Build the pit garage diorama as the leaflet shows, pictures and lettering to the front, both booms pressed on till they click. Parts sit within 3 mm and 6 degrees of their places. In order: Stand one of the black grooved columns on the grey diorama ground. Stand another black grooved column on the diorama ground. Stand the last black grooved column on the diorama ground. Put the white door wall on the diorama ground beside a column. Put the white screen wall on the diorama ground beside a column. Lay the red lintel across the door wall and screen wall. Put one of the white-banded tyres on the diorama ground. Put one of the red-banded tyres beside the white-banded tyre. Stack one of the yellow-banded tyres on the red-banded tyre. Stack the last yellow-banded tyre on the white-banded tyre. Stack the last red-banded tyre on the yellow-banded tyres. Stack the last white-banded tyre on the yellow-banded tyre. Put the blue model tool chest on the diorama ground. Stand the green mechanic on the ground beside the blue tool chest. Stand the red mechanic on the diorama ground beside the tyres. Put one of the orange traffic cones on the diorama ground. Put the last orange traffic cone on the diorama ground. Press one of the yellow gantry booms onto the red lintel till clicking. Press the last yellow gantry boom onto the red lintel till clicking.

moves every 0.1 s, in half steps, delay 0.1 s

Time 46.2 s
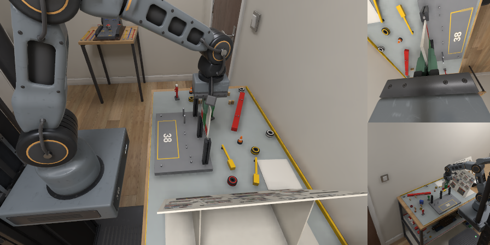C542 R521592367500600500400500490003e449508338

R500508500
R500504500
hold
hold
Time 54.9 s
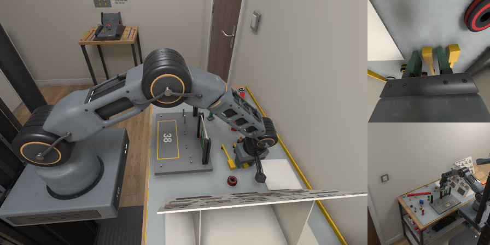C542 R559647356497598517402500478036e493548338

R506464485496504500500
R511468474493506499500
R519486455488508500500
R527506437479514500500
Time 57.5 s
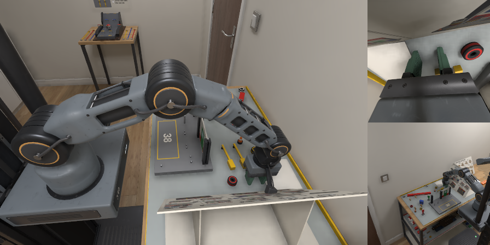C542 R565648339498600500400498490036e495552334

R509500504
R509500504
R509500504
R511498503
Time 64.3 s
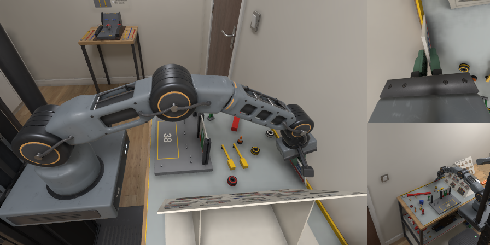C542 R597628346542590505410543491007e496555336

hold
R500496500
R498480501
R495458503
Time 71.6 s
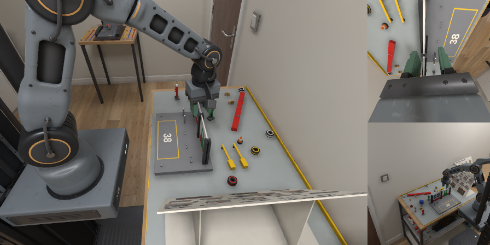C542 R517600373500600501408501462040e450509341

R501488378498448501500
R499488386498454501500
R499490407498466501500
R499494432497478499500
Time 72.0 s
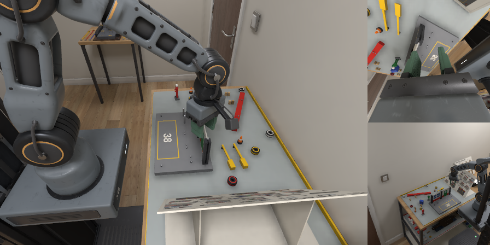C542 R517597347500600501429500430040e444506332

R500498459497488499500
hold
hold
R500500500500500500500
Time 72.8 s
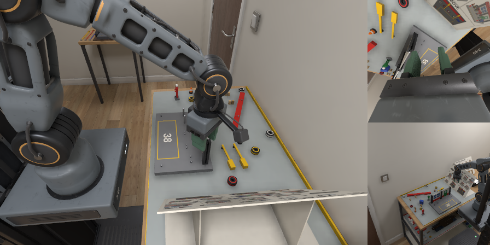C542 R517596337500600500437500423040e443505330

B484500525
B476499539
R498498501 B469498552
B463498561
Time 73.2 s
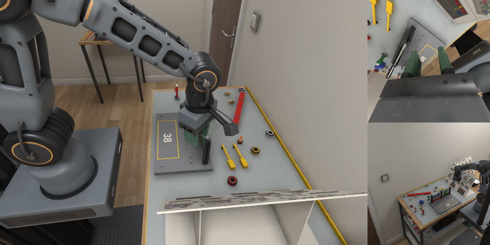C542 R510597343500600500441500419040e436505331

R498500501 B457497568
R498500501 B453496575
B450496578
B450496577
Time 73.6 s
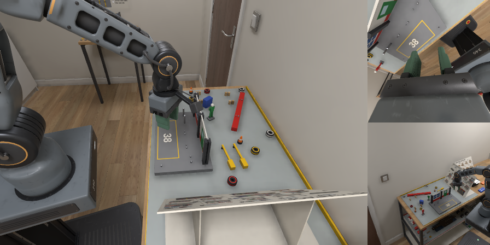C542 R487597359500600500458500409040e417505333

B449496577
B451496575
B455496568
B460497560
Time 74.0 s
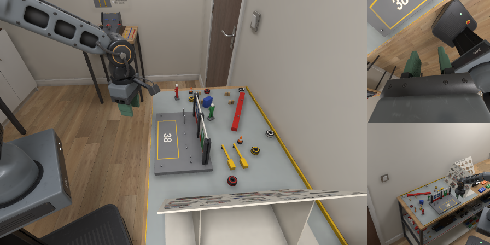C542 R455596372500600500480500402040e394505331

B465497551
R502500499 B471498541
B479498528
B488499515
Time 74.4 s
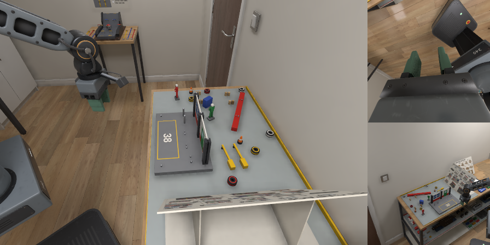C542 R431596377500600500497500400040e378505326

R504502500 B496499507
B500499509
B500499520
R498498501 B500499534
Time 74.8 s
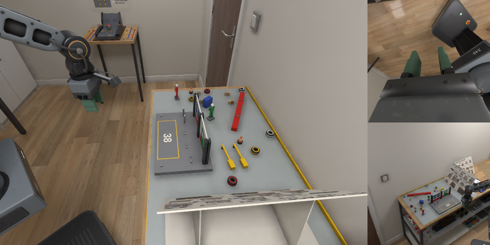C542 R427597377500600500500500400040e375505324

B500499546
R498500501 B500499556
B500499564
B501499570
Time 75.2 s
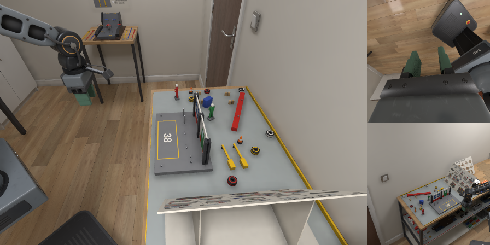C542 R417597386500600500513500401040e371505327

B501499573
B500499577
B500499577
B500499576
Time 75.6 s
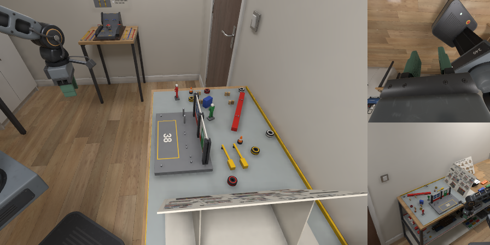C542 R396597399500600500534500406040e365505331

B501499572
R500500500 B501499566
B500499559
B500499549
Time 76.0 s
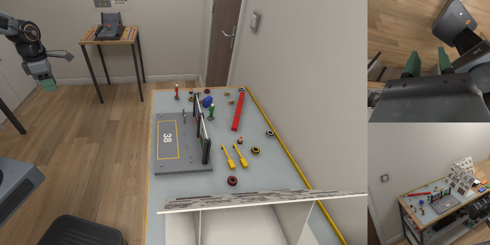C542 R373596406500600500554500416040e357505333

B501499538
B501498528
R503500501 B501498516
B503498505
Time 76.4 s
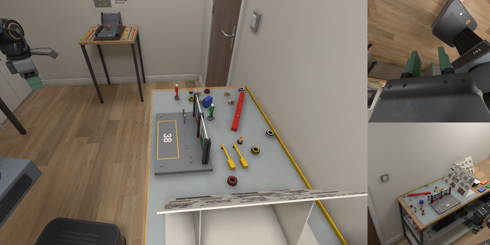C542 R359597408500600500564500423040e353505334

B511498499
B523498500
B535499507
B545500513
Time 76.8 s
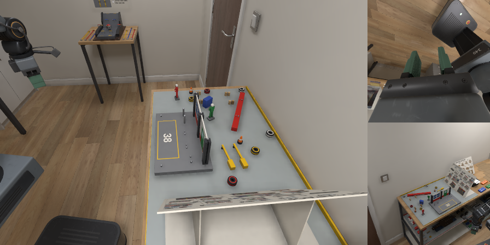C542 R362596412500600500563500422040e354505339

B554500512
B560501510
B563501510
B563501509
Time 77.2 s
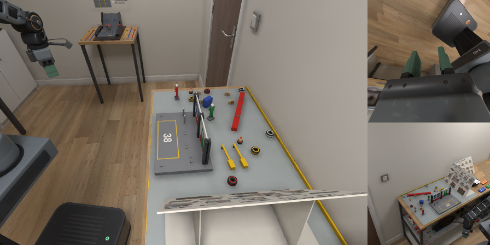C542 R363596435500600500563500423040e356505361

B562502507
B557502507
B549502504
B540502502
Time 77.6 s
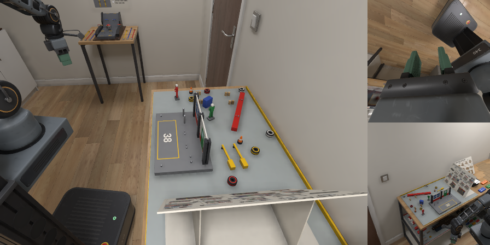C542 R364597462500600500564500423040e358505388

B529502502
B516502500
B505502497
B502502491
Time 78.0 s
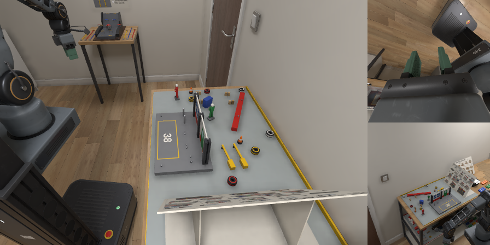C542 R365597475500600500565500424040e359505401

B504502484
B506501476
B508501469
R502500499 B511501463
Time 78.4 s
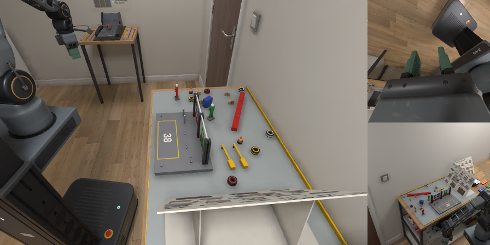C542 R369597476500600500562500421040e360505402

R503500501 B514501457
B515501449
B517501442
B519500436
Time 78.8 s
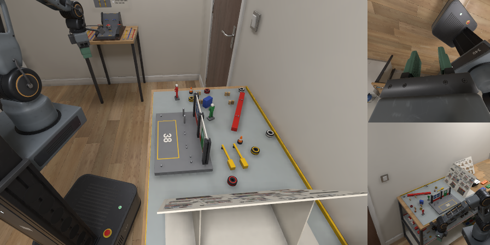C542 R383596479500600500552500415040e366505407

B521500430
B523500424
R502500499 B524499420
B525499414
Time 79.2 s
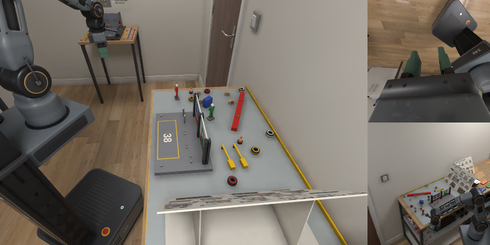C542 R405596481500600500535500406040e375505413

B526499412
B527498410
B527498407
R502500499 B527498406
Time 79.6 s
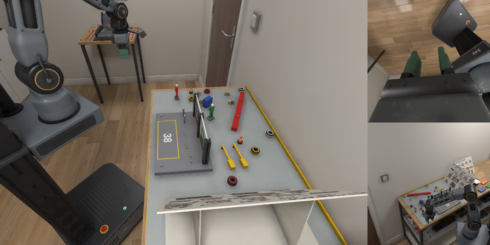C542 R433596477500600500512500401040e388505418

B528498407
B528497407
B527497409
B526497413
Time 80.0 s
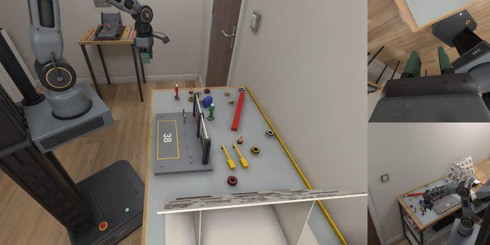C542 R462596465500600500486500401040e402505420

B526497418
B525497421
B523498426
B522498432
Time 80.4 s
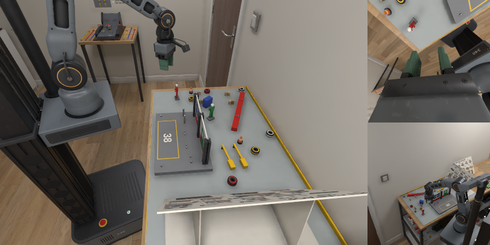C542 R485597447500600500462500407040e416505418

B520498437
B519498442
R498500501 B517498449
B514498456
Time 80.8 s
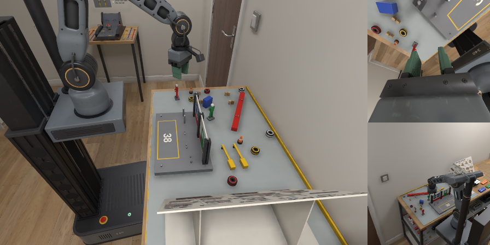C542 R500597429500600500445500416040e427505414

B512499464
B510499472
B508499478
B505499485
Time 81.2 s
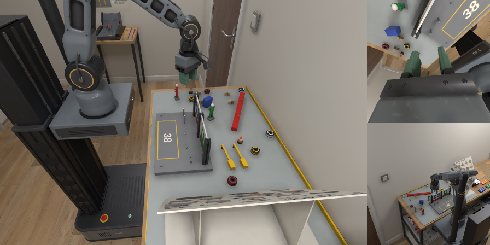C542 R507597418500600500436500423040e433505411

R499498503 B502499492
hold
hold
hold
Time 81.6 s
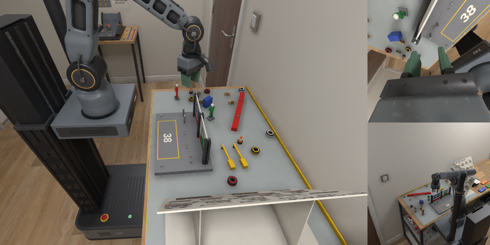C542 R508596415500600500434500425040e434505410

R519512506500506500504 B500500500
R542524514503516501500
R567540522505530502500
R585552526507542501500
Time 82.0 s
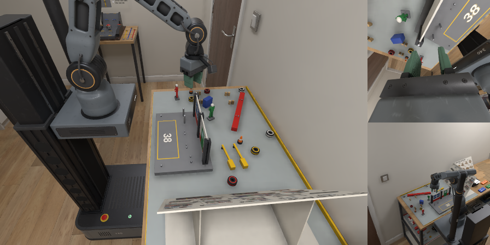C542 R513599416500600501430500429040e439507411

R599562530508554502500
R605566533510562501500
R604568532510568501500
R605570529510572501500
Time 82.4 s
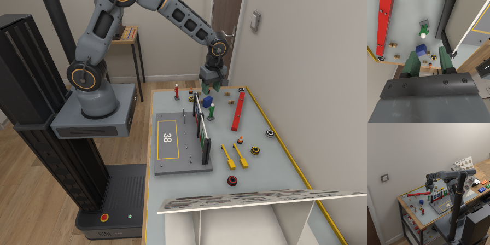C542 R533612423499600507408502461044e461518413

R605572529512570500500
R603572530512566500500
R595568532509556500500
R584564532506542499500
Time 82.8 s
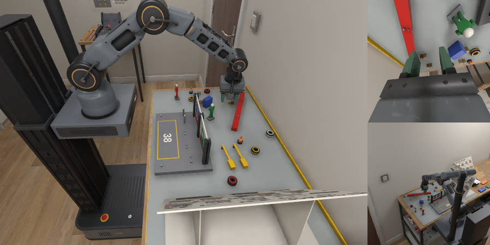C542 R556627429503599514401501512044e479538415

R560550526504526498500
R539534517502512499500
R519514510502504499500
R506504503
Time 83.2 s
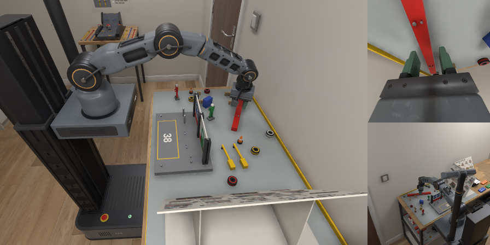C542 R569638434505598516406500533044e488558417

hold
hold
R502514504
R503530505
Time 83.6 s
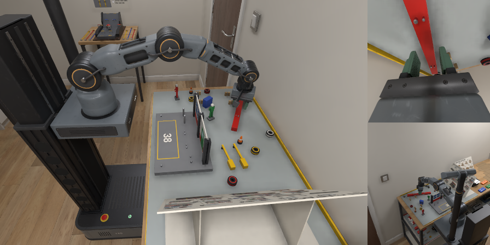C542 R570639435506598517406500533044e489559418

R503534505
R502526504
R501520502
R501514502
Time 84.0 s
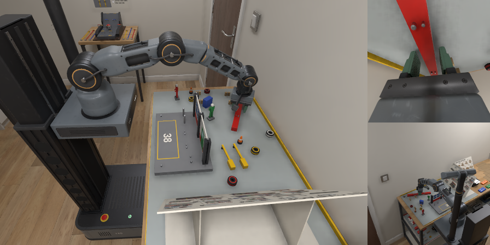C542 R571645436506598517406500533044e490563418

hold
hold
R500500500
hold
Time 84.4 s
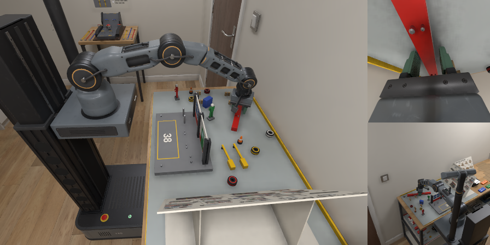C542 R571647436506598517406500533044e490565418

R500500500499500498460
R500500500499500498460
R500500500500500500460
R500500500
hold
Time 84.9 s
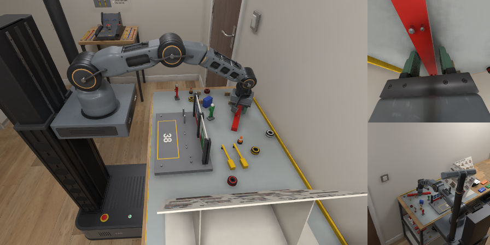C542 R571647436506598517406501533044e490564418

R500498500500500500463
hold
hold
R499496498
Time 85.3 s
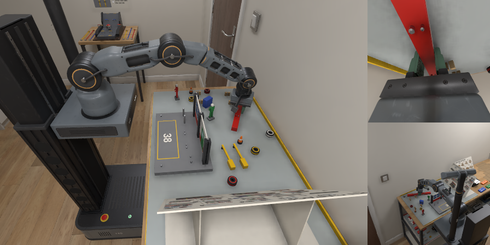C542 R571647436506598517406500533026e490564418

R495476496
R490450490
R466426468500494500500
R442416445500486500500
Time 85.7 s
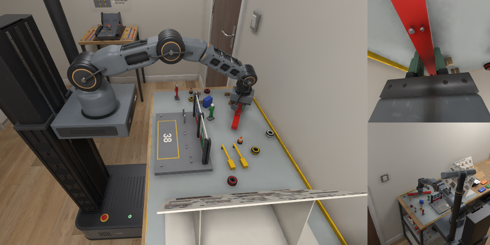C542 R570642435507598517406501533026e489559418

R426414429500482500500
R416422418501478502500
R411432412499474503500
R408438411499472503500
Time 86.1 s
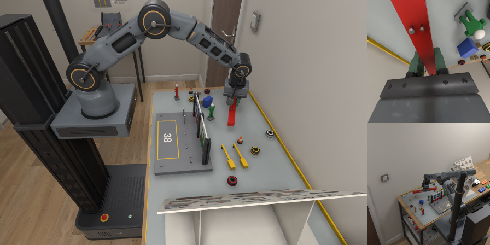C542 R555624421505598518402501521026e477535410

R408440411499472503500
R405444411499474503500
R407452414498478501500
R414464422498482501500
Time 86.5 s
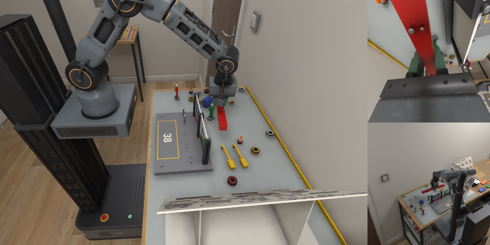C542 R532610399501598518400501499026e458516401

R433484441499488503500
R453502460501494502500
R478508480
R492504493
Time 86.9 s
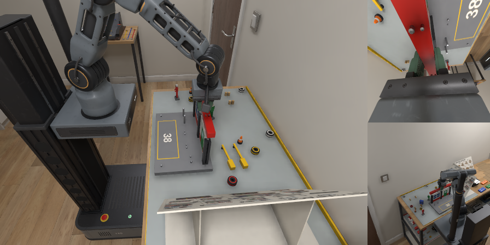C542 R520607389499598518400501492026e451513399

R499500498498498501500
hold
hold
R500500500
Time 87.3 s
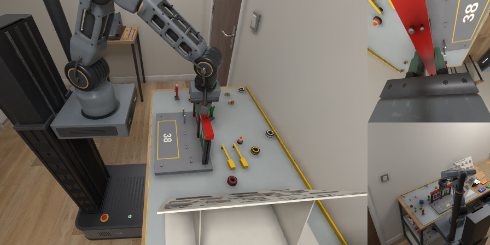C542 R519608388499599517400501490026e451512399

R500504500
R498508501
R498512501
R500512500
R500510500
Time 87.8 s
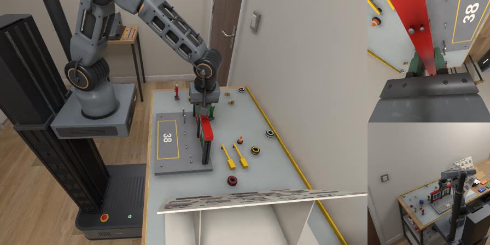C542 R519610388499598517400500490026e452513398

R500508500
R500508500
R500508500
R500506500
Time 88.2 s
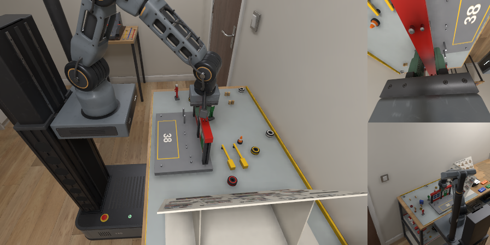C542 R519612388499599517400501490026e452513398

hold
hold
R500500500
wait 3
R500500500500500500518
hold
hold
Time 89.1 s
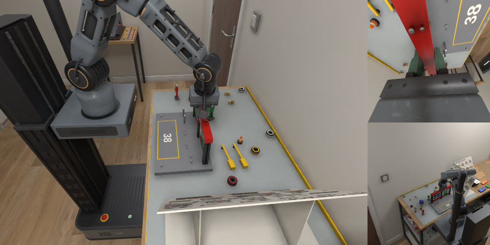C542 R519612388499598517400501490026e453514398

hold
hold
hold
R501494497
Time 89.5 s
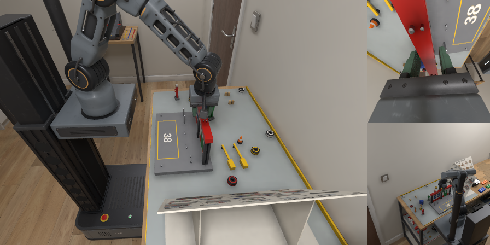C542 R519612388499598517400501490044e453514398

R500478496
R503464494500502500500
R511460494503504501500
R528468496508510498500
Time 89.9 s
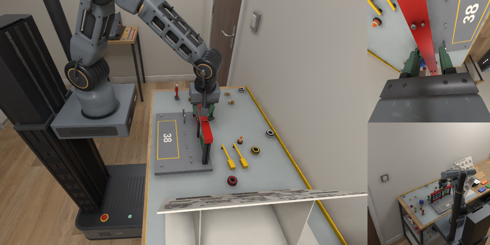C542 R519608387499598517400501491044e451513398

R557484500512518493500
R586502507518528490500
R610520513523540487500
R619538517530550484500
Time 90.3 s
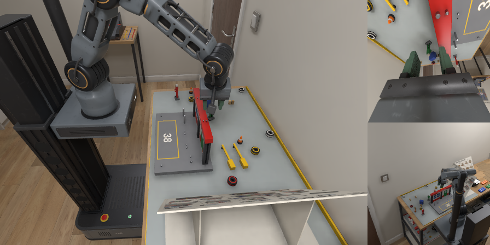C542 R531604387506596526400505505044e456516396

R617556518534556479500
R610568517536560478500
R604572516536560478500
R603574514534560479500
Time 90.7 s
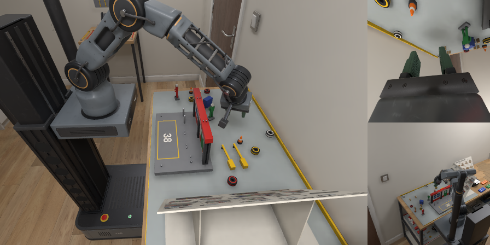C542 R556615391532586540412511545044e470529392

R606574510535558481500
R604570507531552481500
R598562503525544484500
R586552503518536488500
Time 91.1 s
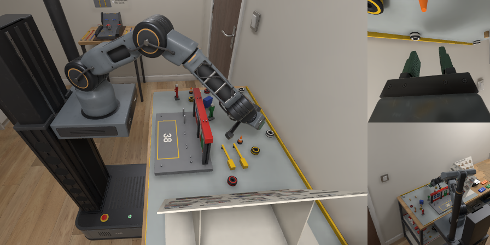C542 R578630393560569541439506579044e482546391

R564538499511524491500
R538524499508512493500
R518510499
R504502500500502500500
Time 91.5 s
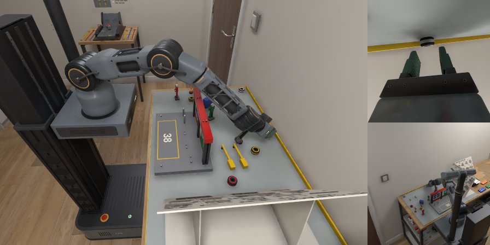C542 R592639393571561536455500589044e488562392

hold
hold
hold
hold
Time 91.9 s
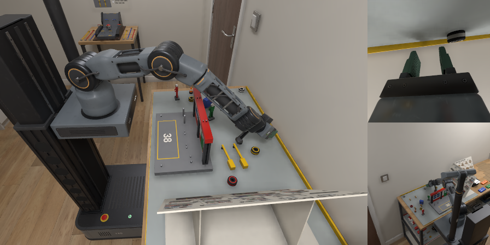C542 R593639393571561535456500590044e488562392

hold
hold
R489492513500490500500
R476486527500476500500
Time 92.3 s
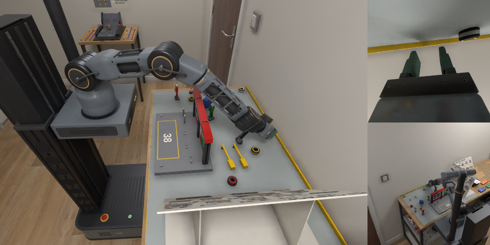C542 R593639393571561535456500590044e488562392

R462490546500458500500
R454502557500448500500
R459508554500456500500
R471510543500470500500
